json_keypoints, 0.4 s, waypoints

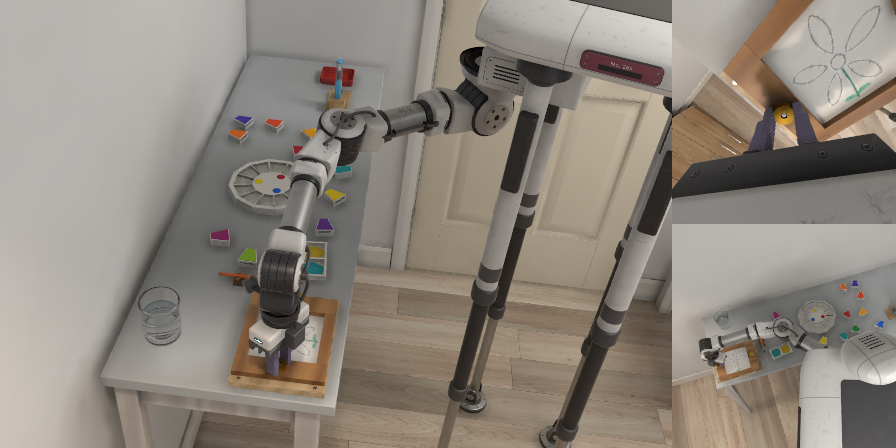R 370 654 46, 0 0 -100, -16 -99 0, 25. Base. Camera -74 1442 1099, 32 -71 -63, -89 -44 5
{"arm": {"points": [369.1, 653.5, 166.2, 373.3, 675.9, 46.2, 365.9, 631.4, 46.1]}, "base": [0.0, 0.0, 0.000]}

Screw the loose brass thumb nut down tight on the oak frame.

{"arm": {"points": [369.4, 652.5, 166.1, 378.3, 658.6, 46.1, 361.4, 646.1, 46.1]}, "base": [0.0, -0.1, 0.000]}
